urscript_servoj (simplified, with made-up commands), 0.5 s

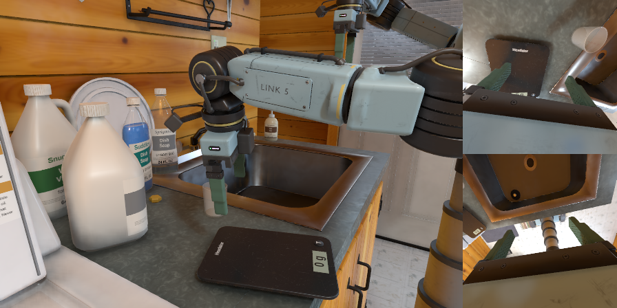R joints 116 12 -85 95 -64 98 -94, 356 15 356, 0 0 -100, 0 -100 0, 110. L joints 40 72 -32 83 87 -95 19, 414 516 124, 3 -21 -98, 27 -94 21, 110. Torso joints 385. Camera 133 959 337, 52 -81 -27, -84 -54 0
right: servoj([2.0231, 0.2063, -1.4823, 1.6520, -1.1107, 1.7043, -1.6445])
right: rq_move(0)
left: servoj([0.6972, 1.2624, -0.5598, 1.4412, 1.5235, -1.6600, 0.3357])
left: rq_move(0)
set_torso([0.385])

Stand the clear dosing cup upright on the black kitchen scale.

left: servoj([1.0300, 0.9924, -0.8900, 1.3168, 1.3438, -1.6958, 0.3145])
